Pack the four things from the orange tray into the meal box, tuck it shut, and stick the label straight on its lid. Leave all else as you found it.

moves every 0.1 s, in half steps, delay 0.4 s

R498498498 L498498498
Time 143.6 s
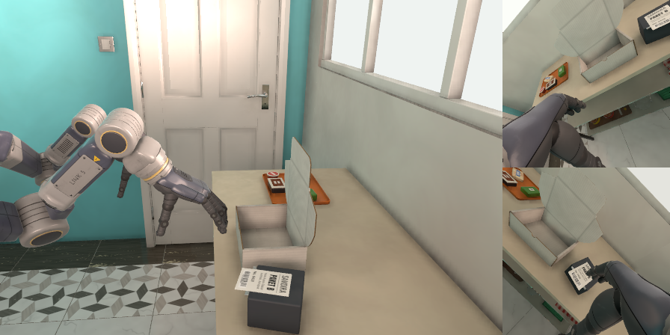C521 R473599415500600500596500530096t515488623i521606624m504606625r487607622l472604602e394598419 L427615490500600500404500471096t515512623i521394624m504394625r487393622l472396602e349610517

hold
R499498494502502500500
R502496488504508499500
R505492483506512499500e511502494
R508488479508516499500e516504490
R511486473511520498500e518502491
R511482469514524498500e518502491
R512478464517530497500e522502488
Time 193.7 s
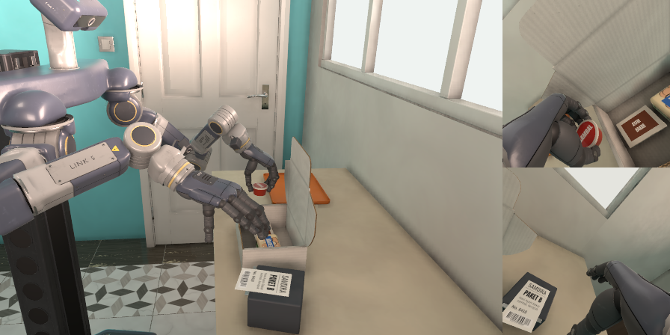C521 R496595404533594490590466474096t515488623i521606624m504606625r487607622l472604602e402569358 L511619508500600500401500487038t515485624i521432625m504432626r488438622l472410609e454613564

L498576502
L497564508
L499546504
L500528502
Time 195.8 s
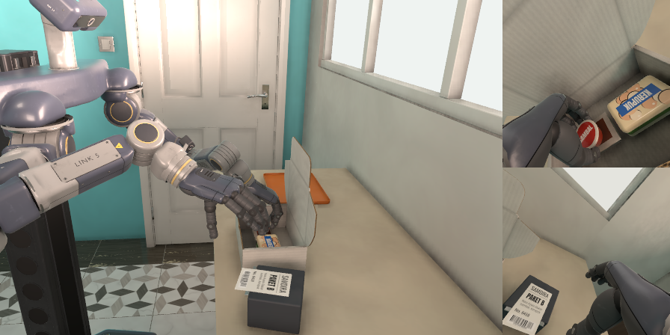C521 R498593407533594492591466476088t515495624i521597626m504599625r488599622l472599605e406569358 L513639491500600500401500488040t514487624i521432626m504432626r488438622l472410609e454618553

R536466573499488496500t500511500i500488500m500488500r500488500l500488500 L498442502t501507500l500492496
R538464573501488496500t500509500i500488500m500488500r500488500l500488500 L499420506t501501500m500492499r500485500l500496498e533464497
R539466571501488496500t500509500m500489500r500489500l500488500 L497408518501502496500l500501501e531458507
R537468571499488494500t500508500i500494500m500495500r500495500l500495500 L493418554500506486500l500503502e506478537
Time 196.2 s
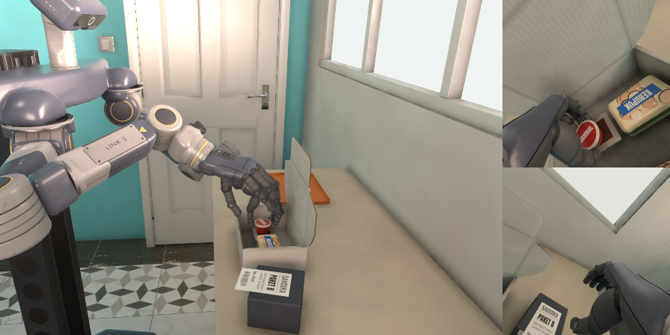C521 R506587420536593494592463483059t515510624i521583626m504584625r488584622l473588609e421563362 L513639491500600500401500488050t514491625i521426626m504426626r488432622l472407608e454617553

R536466573499488494500t500503500i500496500m500496500r500497500l500495500 L491434590502508478500l500505502e474502569
R536464575499488496500t500503500 L490444610500508474500t500499500l500505502e450514583
R536464575501488496500t500507498i500495499m500497499 L491450616501508472500l500505502e431522584
R537468571501488496500t500502500i500499500m500499500 L490454618503508470500l500504502e418528578
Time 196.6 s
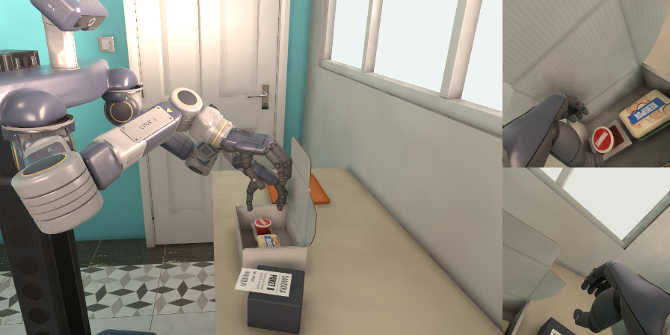C521 R515580436539592497592461492032t515522625i521569626m504569625r488569622l473573609e437558370 L513623493502600500401502488070t515497625i521412626m504411625r488411622l472400604e461611553

R537470567501488496500 L489456616503508470500l500504502e408530568
R533472558501490496500i500502500m500501500 L490458610503508472500l500502501e404528553
R525476547499492496500 L491460600502508476500
R518482536501492496500 L493468578501506480500
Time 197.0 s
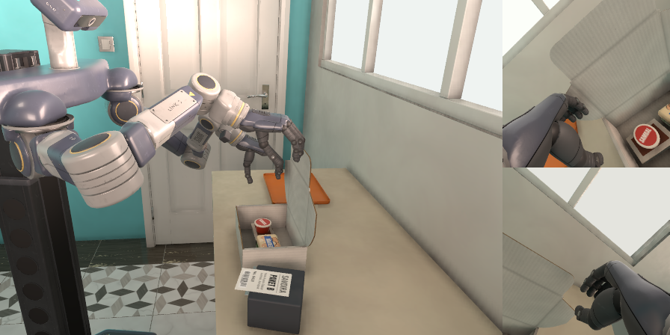C521 R524572453542591500591458500022t515528624i521565626m504565625r488566622l473568609e449553381 L513609515521598500402521494069t515495625i521412626m504411625r488411622l472406607e451613570

R512488524 L495478552500504486500
R505494509500498498500 L498488524
R500496500 L497496506
hold
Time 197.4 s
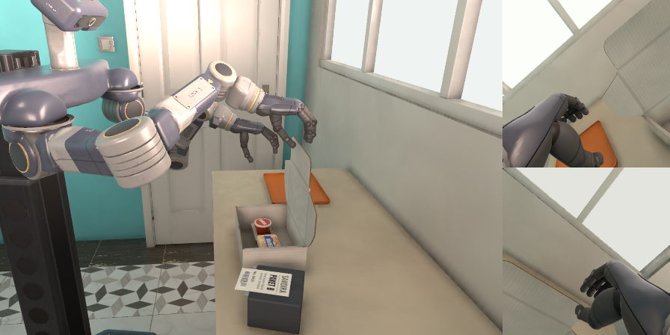C521 R532566466544590503590456508022t515528625i521565625m504565625r488566622l473568609e456551391 L512600539541591499409541501069t515495625i521412626m504411625r488411622l472409609e430619582

hold
hold
hold
R496500497 L498500498
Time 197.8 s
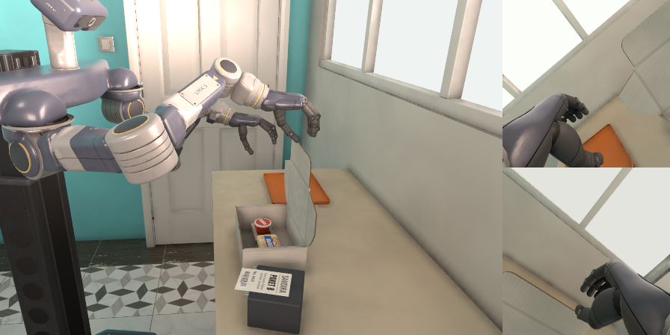C521 R534565470545589504589455510022t515528625i521565625m504565625r488566622l473568609e458551394 L512597546547588498412547503069t515495625i521412626m504411625r488411622l472409609e424621583

L499500496
hold
hold
hold
B499496500
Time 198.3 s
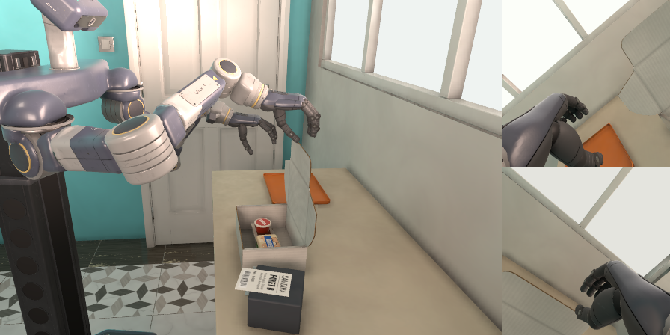C521 R534565470545589504589455510022t515528625i521565625m504565625r488566622l473568609e458551393 L512597546547588499412547503069t515495625i521412626m504411625r488411622l472409609e424621583

B497484502
B494468503
B492456504
B491453504
B492459504
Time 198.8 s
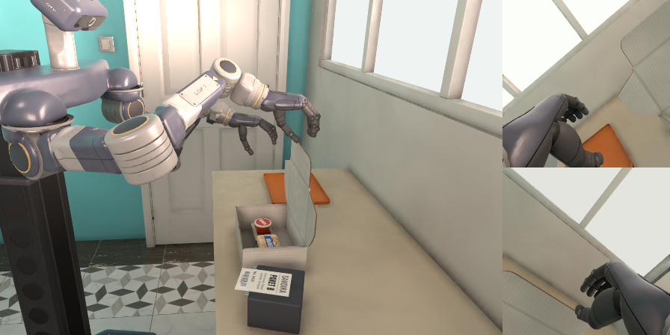C521 R534565469545589504589455510022t515528625i521565625m504565625r488566622l473568609e458551393 L512597546547588498412547503069t515495625i521412626m504411625r488411622l472409609e424621582

B494472503
L501504516498500500500 B498489502
hold
hold
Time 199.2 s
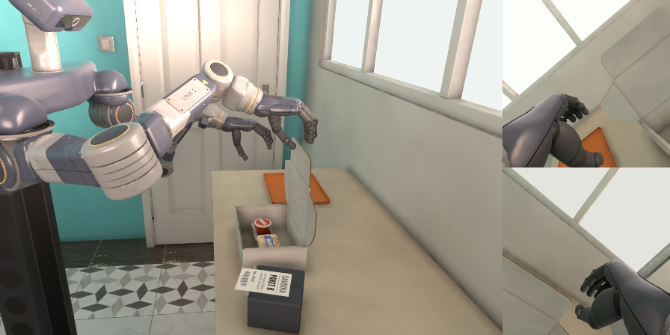C521 R529565453545589505589455510022t515528625i521565625m504565625r488566622l473568609e454551376 L506597529547588499412547502069t515495625i521412626m504411625r488411622l472409609e419621566

hold
hold
hold
hold
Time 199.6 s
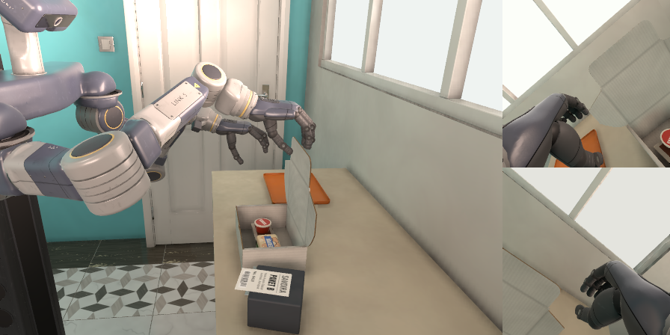C521 R528565447545589506589455511022t515528625i521565625m504565625r488566622l473568609e454551371 L504597523547588500412547501069t515495625i521412626m504411625r488411622l472409609e416621559

hold
hold
hold
hold
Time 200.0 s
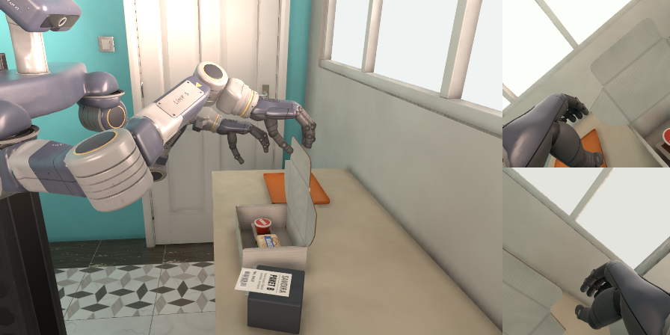C521 R528565447545589505589455511022t515528625i521565625m504565625r488566622l473568609e453551370 L504597524547588499412547502069t515495625i521412626m504411625r488411622l472409609e416621559

R496498497e511532508
Re521568518
Re522580524
Re517576529
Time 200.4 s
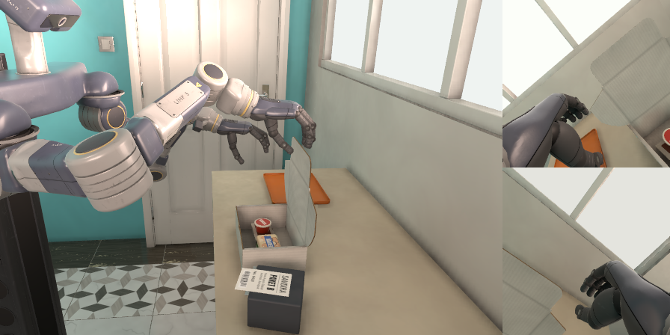C521 R528565448545589505589455511022t515528625i521565625m504565625r488566622l473568609e453551370 L504597524547588499412547501069t515495625i521412626m504411625r488411622l472409609e416621559

R498498500e516572537
Re513568541
Re510566546
Re506546536
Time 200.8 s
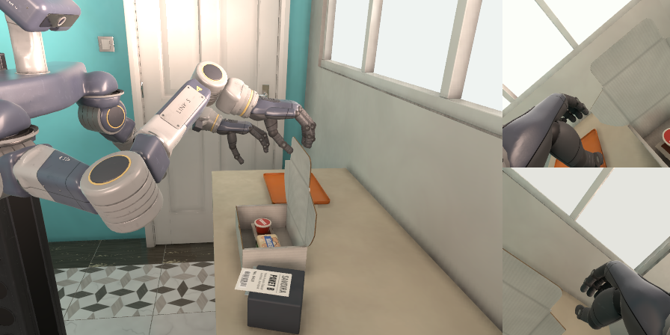C521 R528565448544589506589455511022t515528625i521565625m504565625r488566622l473568609e457562373 L504597524547588499412547501069t515495625i521412626m504411625r488411622l472409609e416621559

hold
hold
R509496522
R522496548
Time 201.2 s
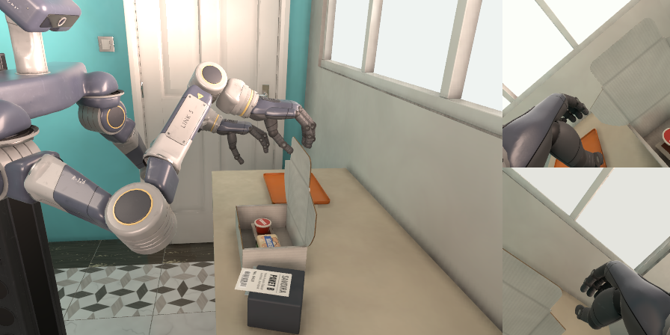C521 R528565448544589506589455511022t515528625i521565625m504565625r488566622l473568609e460577382 L504597524547588499412547501069t515495625i521412626m504411625r488411622l472409609e416621559

R529498568500502498500
R531504570
R519518558
R504532539
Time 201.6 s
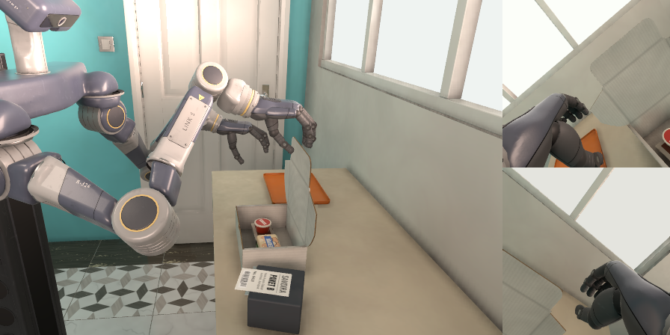C521 R530564451544589505589455511022t515528625i521565625m504565625r488566622l473568609e462578389 L504597524547588499412547501069t515495625i521412626m504411625r488411622l472409609e416621559

R496540522
R496540512e496522499
R497536504e495520493
R498530500e495518493
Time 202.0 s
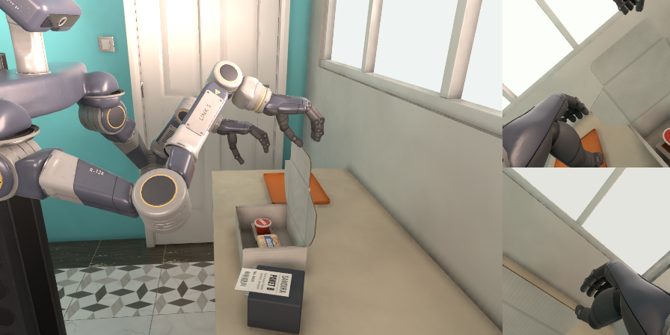C521 R535566464545589505589455511022t515528625i521565625m504565625r488566622l473568609e464576398 L504597524547588499412547501069t515495625i521412626m504411625r488411622l472409609e416621559

R498516500
R496504497
hold
hold
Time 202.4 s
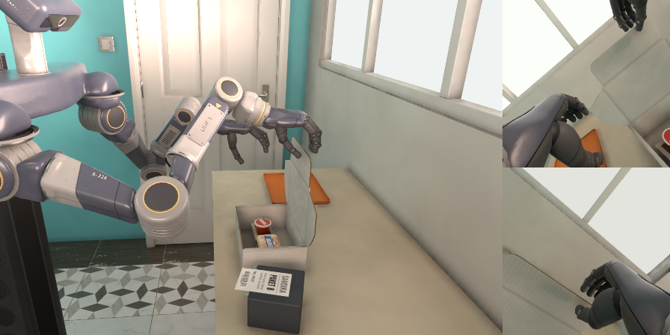C521 R535575468545589505588455510022t515528625i521565625m504565625r488566622l473568609e463581399 L504597524547588499412547501069t515495625i521412626m504411625r488411622l472409609e416621559

hold
hold
R498498498
hold
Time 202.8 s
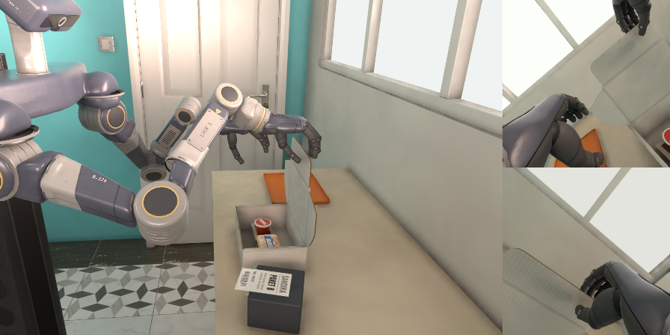C521 R535578468545589505588455510022t515528625i521565625m504565625r488566622l473568609e463582398 L504597524547588499412547501069t515495625i521412626m504411625r488411622l472409609e416621559

hold
Rt500505500i500496500m500496500r500495500l500496500
Rt500506500l500495500
Rt500506500i500495500m500496500r500494500l500495500
Rt500505500i500495500m500495500r500494500l500495500
Rt500505500i500495500r500494500l500495500
Rt500505500i500495500m500495500r500494500l500495500
Rt500505500i500495500m500495500r500494500l500495500
Rt500500499i500495500m500495500r500499499l500495500
